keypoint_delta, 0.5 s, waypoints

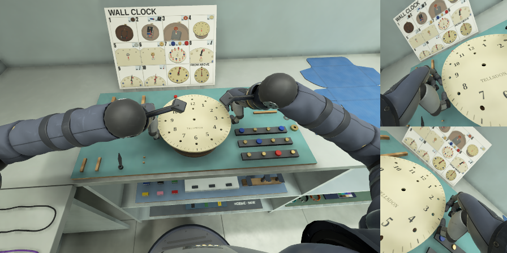R 130 439 370, -7 100 -1, -23 0 97, 8, tips 17 30 106, 18 63 108, 6 43 75, -9 40 66, -22 39 60. L -103 439 314, 13 99 3, 24 0 -97, 8, tips 17 -30 106, 18 -64 108, 7 -44 74, -10 -41 66, -21 -39 60. Camera 516, 0 80 60, 100 0 0

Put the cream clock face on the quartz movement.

R497503498498500504500500496t504500500i500499499m500500500l500500500 L503504499500500504502500496t503499499i500501499m500500500r500500500l500500500
